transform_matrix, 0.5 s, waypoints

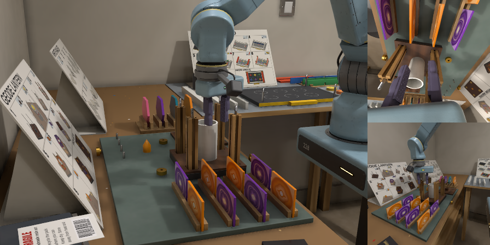R 534 123 164, 0 0 -100, 93 38 -1, 34. Base. Camera 806 905 406, -25 -92 -29, -97 26 0
matrix: -0.379 0.925 -0.005 0.534 0.925 0.379 -0.003 0.123 -0.001 -0.006 -1.000 0.164; gripper: 0.034
base: 0.000 0.000 0.000

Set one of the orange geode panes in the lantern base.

matrix: -0.011 1.000 0.001 0.558 1.000 0.011 0.001 0.166 0.001 0.001 -1.000 0.107
